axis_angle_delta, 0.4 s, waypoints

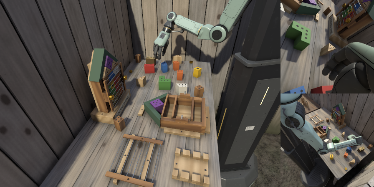R 354 414 142, 13 13 -98, -73 68 -1, 43, tips 20 25 148, 31 87 150, 8 87 150, -13 48 79. Base. Camera -758 585 637, 80 1 -59, -6 -99 -10

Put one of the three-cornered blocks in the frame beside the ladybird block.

position: -6.4 7.4 -1.7; rotation: 0.15 -0.05 0.99 26.3; gripper: 4.3; thumb: 0.0 0.0 0.0; index: 0.0 0.0 0.0; middle: 0.0 0.0 0.0; ring: 0.0 0.0 0.0
base: 0.0 0.0 0.0
